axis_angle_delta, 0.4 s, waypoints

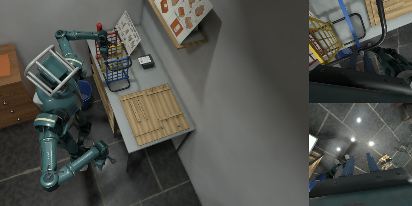R 367 -345 366, 3 -27 -96, -16 -95 26, 36. L 198 508 377, 12 -10 -99, -5 -99 10, 20. Base. Camera 537 -702 1854, 6 51 -86, 98 13 14

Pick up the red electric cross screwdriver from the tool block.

right position: 0.0 0.0 0.0
left position: -0.7 -0.9 0.6; rotation: -0.85 0.09 0.52 10.5
base: 0.0 0.0 0.0
